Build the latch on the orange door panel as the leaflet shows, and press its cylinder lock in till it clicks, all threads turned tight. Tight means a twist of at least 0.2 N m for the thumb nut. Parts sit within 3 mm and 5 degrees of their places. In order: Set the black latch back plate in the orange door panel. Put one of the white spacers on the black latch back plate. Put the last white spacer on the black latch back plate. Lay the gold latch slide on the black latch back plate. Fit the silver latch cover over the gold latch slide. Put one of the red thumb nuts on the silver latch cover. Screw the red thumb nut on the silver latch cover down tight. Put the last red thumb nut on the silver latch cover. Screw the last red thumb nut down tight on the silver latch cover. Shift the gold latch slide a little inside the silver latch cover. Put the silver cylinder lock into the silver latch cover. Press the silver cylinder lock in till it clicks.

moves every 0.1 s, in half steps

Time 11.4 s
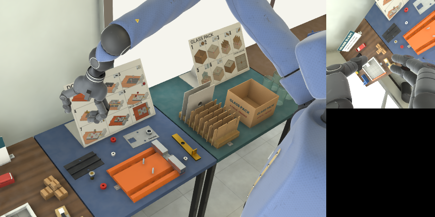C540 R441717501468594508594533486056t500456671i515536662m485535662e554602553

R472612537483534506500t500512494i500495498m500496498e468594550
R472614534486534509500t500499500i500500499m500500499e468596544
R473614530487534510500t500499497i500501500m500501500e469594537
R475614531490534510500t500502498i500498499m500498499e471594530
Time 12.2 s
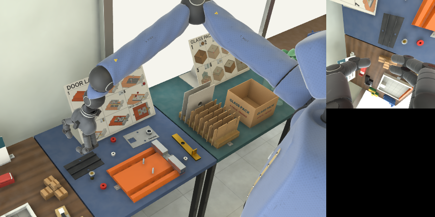C540 R429770517467594506572529437048t500464660i515535660m485535660e540642565

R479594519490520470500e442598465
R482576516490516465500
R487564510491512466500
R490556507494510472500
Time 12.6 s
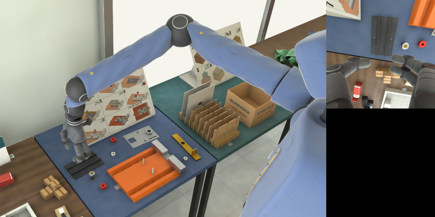C540 R425789522492600499567505426049t500464659i515535661m485535661e527660555

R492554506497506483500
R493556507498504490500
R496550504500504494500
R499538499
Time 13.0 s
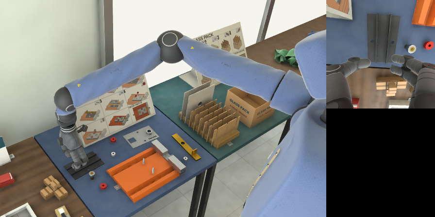C540 R424802523503600497564496424049t500464659i515535661m485535661e521672547

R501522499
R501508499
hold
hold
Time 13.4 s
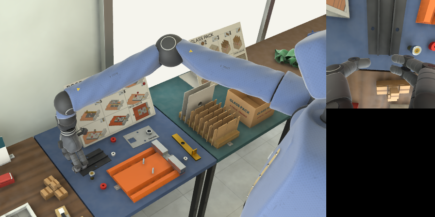C540 R424805523503600497564496424049t500464659i515535661m485535661e520674547

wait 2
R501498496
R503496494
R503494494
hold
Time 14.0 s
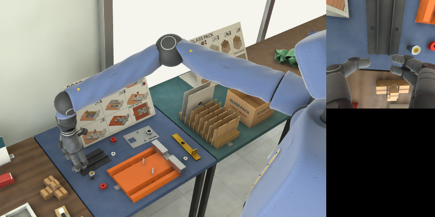C540 R424805523502600497564496424049t500464659i515535661m485535661e520674547

hold
hold
R503480500
R510460504
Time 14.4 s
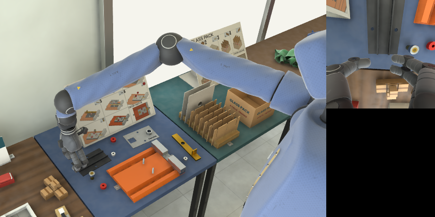C540 R424802523502600497564496423049t500464659i515535661m485535661e521673547

R528452517503498506500e529462542
R550458532503498508500e549454567
R568470547500498506500
R578488554499498499500
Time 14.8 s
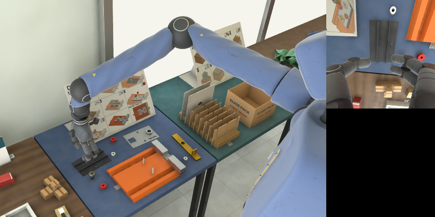C540 R436795532498600499566501425049t500464659i515535661m485535661e531663561

R571510550499498493500
R554528536497498492500
R533536518
R517532508
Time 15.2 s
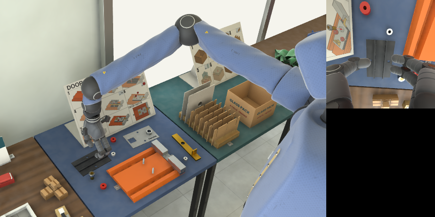C540 R446801539502600497566497425049t500464659i515535661m485535661e538664570

R507520501500500497500
R501506499
R500498497
R501498499
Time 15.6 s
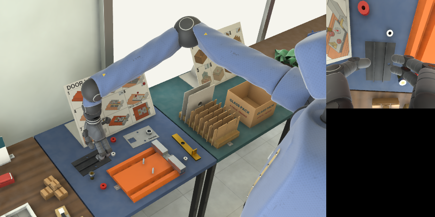C540 R446803539503600497566496425049t500464659i515535661m485535661e538666570

hold
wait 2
R501500496
R501504499
R503506500
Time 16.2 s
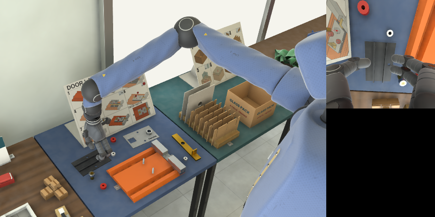C540 R446804540503600497566496425049t500464659i515535661m485535661e537667570

R503508500
R501510499
R501510499
R501508499
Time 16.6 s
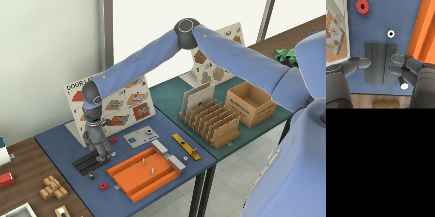C540 R447807540503600497566496425049t500464659i515535661m485535661e537669570

R501508499
R501508499
R501508499
R501508499
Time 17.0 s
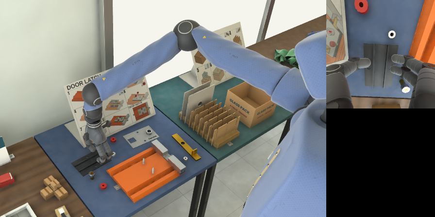C540 R447809540503600497566496425049t500464659i515535661m485535661e537670570

R501508499
R501508499
R500508497e493510493
R500508497e493508493
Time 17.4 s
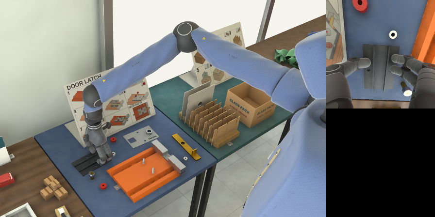C540 R447812540503600497566496425049t500464659i515535661m485535661e537672570

R501506499
R503506497
R503504497
R501504499
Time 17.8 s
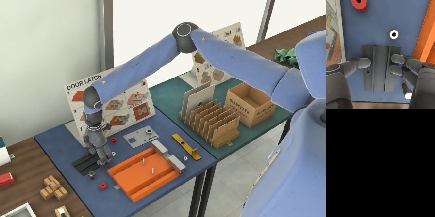C540 R447813541502600497566496425049t500464659i515535661m485535661e536672569

R503508497
R501496496t500499501
hold
hold
